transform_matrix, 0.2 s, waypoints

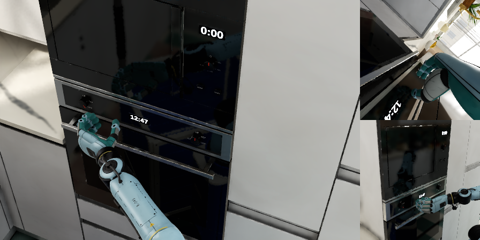R 271 399 1097, 56 83 -4, -80 53 -28, 42, tips 18 26 148, 25 85 149, 5 86 149, -15 86 145, -33 89 130. Camera 25 -856 2391, 25 66 -71, 93 -36 0
matrix: 0.208 -0.800 0.563 0.271 -0.184 0.533 0.826 0.399 -0.960 -0.276 -0.036 1.097; gripper: 0.042; thumb: 0.018 0.026 0.148; index: 0.025 0.085 0.149; middle: 0.005 0.086 0.149; ring: -0.015 0.086 0.145; little: -0.033 0.089 0.130

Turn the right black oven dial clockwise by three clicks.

matrix: 0.358 -0.734 0.577 0.335 -0.207 0.541 0.815 0.342 -0.911 -0.411 0.042 1.097; thumb: 0.017 0.025 0.148; index: 0.025 0.086 0.149
